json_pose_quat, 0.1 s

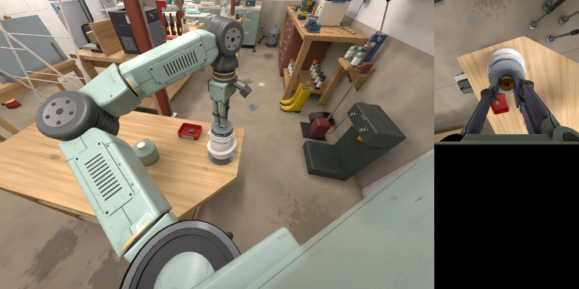R 589 -244 216, -1 0 -100, -54 84 0, 26. Base. Camera 225 -36 549, 59 -30 -75, -45 -89 0
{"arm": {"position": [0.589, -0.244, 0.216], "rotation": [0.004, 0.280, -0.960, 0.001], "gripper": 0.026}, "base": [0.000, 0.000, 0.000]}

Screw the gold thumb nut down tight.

{"arm": {"position": [0.590, -0.243, 0.215], "rotation": [0.001, 0.048, -0.999, 0.003], "gripper": 0.022}}
